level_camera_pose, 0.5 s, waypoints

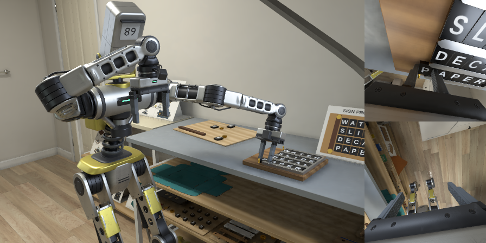R -103 212 947, 0 100 0, -70 0 -72, 110. L 332 481 1244, -29 91 -29, 71 0 -70, 33. Base. Camera 519, -1 24 97, 100 4 0
R474553487500600500430500428110 L583620561471591471571500430033 B500500500

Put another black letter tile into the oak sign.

L584620560471591471571500430023
